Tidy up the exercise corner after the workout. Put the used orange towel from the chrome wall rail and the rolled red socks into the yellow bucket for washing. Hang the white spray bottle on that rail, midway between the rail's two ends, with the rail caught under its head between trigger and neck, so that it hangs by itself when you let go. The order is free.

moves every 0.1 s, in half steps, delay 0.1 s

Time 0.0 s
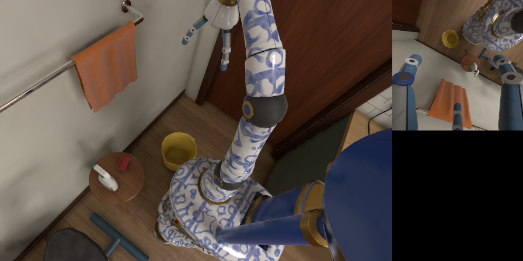C561 R534611382500600501442500419142t500418647i571541647m429541647e556592316

hold
R492510499501506503500t500506500i495497500m505497500
R477528498501514507500t500512500i490494500m510494500
R462544496503524512500i490494500m510494500
R451556496506530516500t500509499i491495499m509495499
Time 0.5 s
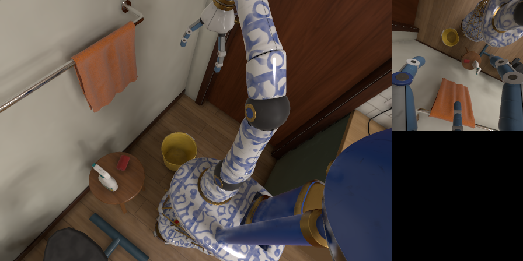C561 R530616382496600501436499423131t500427647i564537647m436537647e556591314

R447560496505532518500t500506500i491495500m509495500
R444560497504534519500t500505500i490495500m510495500
R445552500505534518500t500506500i490494500m510494500
R445542500503534517500t500507500i490494500m510494500
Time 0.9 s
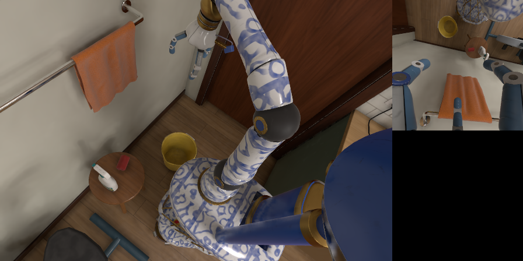C561 R520628381486599506421493439111t500434647i554531647m446531647e560590307

R442532503501536518500t500508500i490494500m510494500
R438522507499536517500t500508500i490494500m510494500
R436510511499534517500t500508500i496498500m504498500
R437498514497534516500t500508500i496498500m504498500
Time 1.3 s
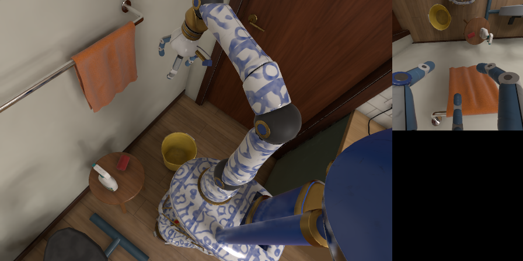C561 R505635383476596512408482464084t500444647i541524647m459524647e560590306

R436488515495534517500t500509500i497498500m503498500
R434482516495534517500t500505500
R434478516495534517500t500506499i490494498m510494498
R434478516495536517500t500502500i499500500m501499500
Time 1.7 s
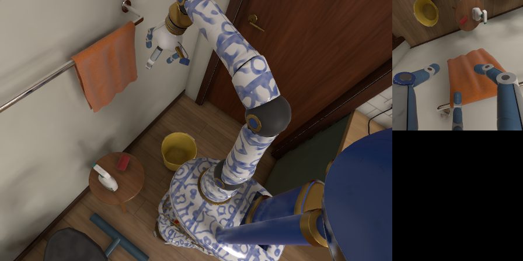C561 R490632386468593516405470490074t500453647i538522647m462522647e556591310

R434480516495536517500t500505499i495498499m505497499
R434478516495534517500t500502501i504502501m496502501
R436478515495532515500t500501500
R434478516495534515500
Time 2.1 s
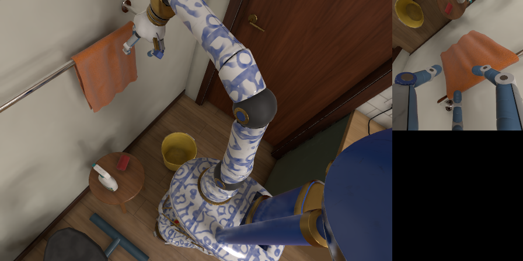C561 R476627390462590521410459516066t500457646i535520646m465520646e550592316

R434480516495534517500
R434480516495534517500
R438480516495532515500
R446482513496528514500
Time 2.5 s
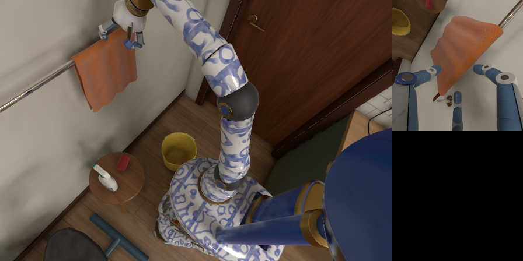C561 R461623394459587528423450540070t500457646i537521647m463521647e541595321

R464488508498518510500
hold
R499498502499502502500
hold
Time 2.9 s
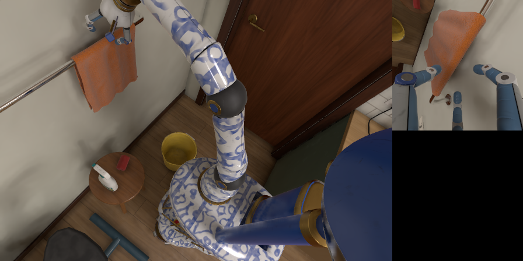C561 R455621395457585531431447549070t500457646i537521647m463521647e536598324

hold
R500502500i499500500m501500500
R493520506502500501500t500505500i495498500m505498500
R484540512
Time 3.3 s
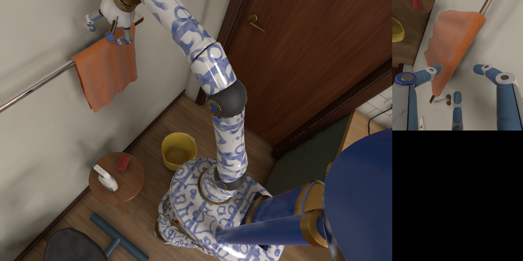C561 R455621396457585531431447550070t500457646i537521647m463521647e536598324

R475552517i495497500m505497500
R471558520t500505500i495497499m505497499
R474554519t500505500i495497499m505497499
R480542515i495497500m505497500
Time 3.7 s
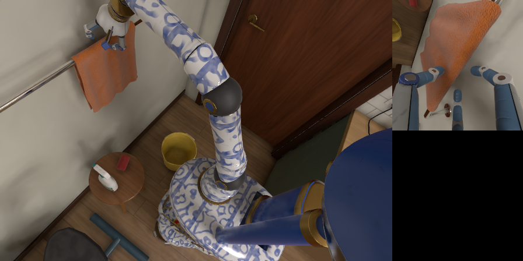C561 R449633400457585531431447550057t500463646i531518647m469518647e533599326

R490522509t500505500
Rt500504500i496498500m504498500
R500500500t500504500i496497500m504497500
Rt500504500i496497500m504497500
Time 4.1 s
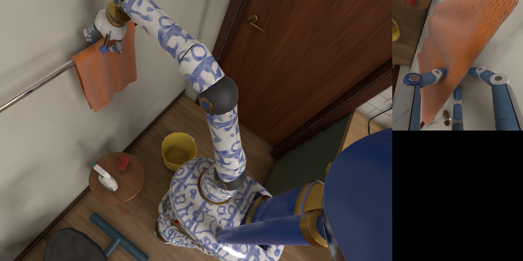C561 R447637402457585531431447549046t500469646i527516647m474516647e532601327

Rt500505500i496497500m504497500
Ri496498500m504498500
Rt500505500i496498500m504498500
Rt500505500i496498500m504498500
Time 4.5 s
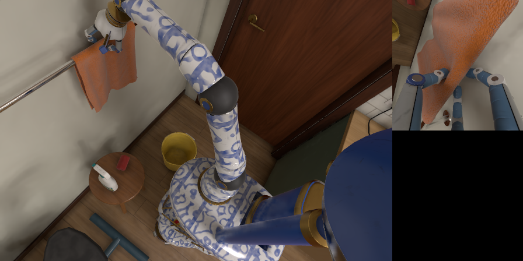C561 R447637402457585531431447549036t500472647i522512647m478512647e532601327

Rt500506500i496498500m504498500
Rt500507499i496498500m504498500
Rt500502499i496498500m504498500
Ri496497500m504497500
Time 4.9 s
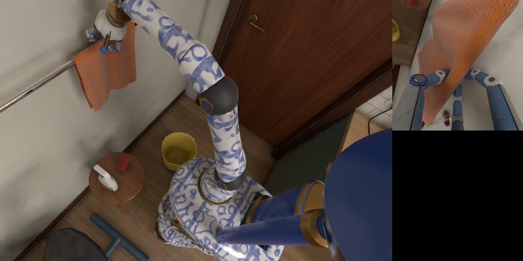C561 R447638401457585531431447549029t500474648i518510647m482510647e532601327

Ri496497500m504497500
Ri495497500m505497500
Ri495497500m505497500
Ri495497500m505497500
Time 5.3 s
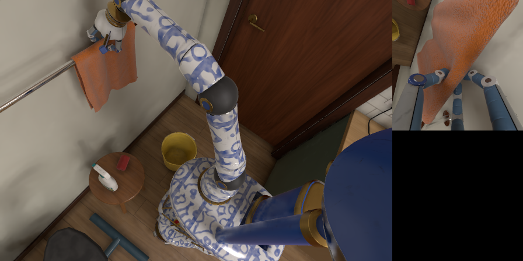C561 R447638402457585531431447549023t500473648i513508647m487508647e532601327

R501498498500498500500i494497499m506497499
Ri494497499m506497499
Ri494496499m506496499
Ri494496499m506496499
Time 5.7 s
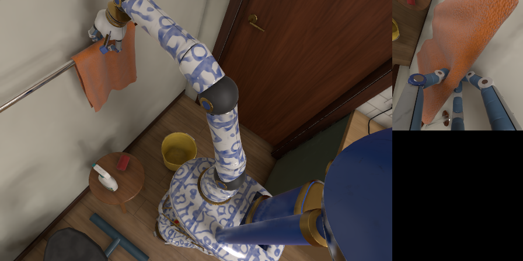C561 R447637402457585531431447549018t500472648i510507648m490506648e532601327

Ri494495499m506495499
Ri493495498m507495498
R503494497i492494498m503497498
R506490496t500507498i492495495m508495495
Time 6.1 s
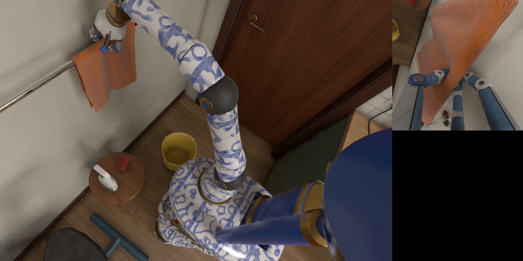C561 R447637402457585531431447549015t500472648i508505649m492505649e532601327

R509486495t500511496i488492492m512492492
R510482493t500514495i485490489m516489490
R512478492m516489490
R516474489
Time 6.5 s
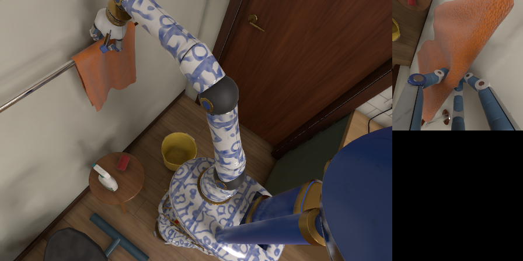C561 R447636401457585531431447549016t500471648i506507649m493507649e532600327

R519464487
R522460486
R519462487
R518464488
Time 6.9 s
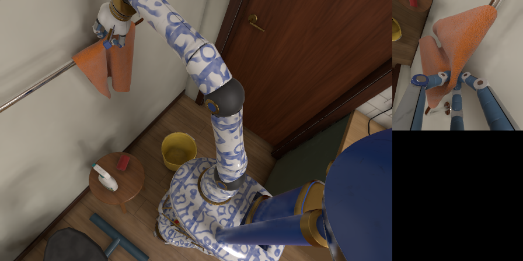C561 R451629398456585531431447549003t500481645i505500647m495501647e535599325

R512476492
hold
hold
hold
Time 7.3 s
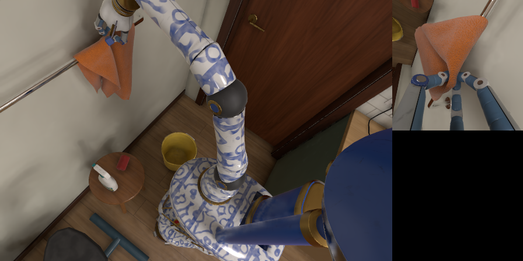C561 R453625397457585531431447549004t500481645i506500647m495500647e536598324

hold
hold
hold
hold
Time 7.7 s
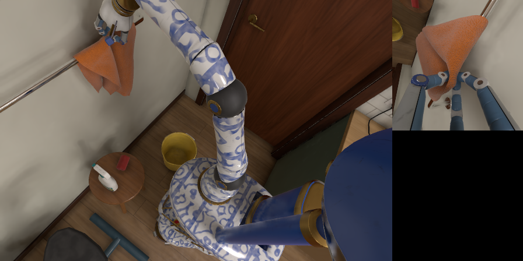C561 R453625397457585531431447549004t500481645i506500647m495500647e536598324

R522484486497500497500
R544470469493502490500t500509496i481492488m519492488
R565462457490502487500t500512495i478490485m522490485
R576464453489502484500i477490484m522490484
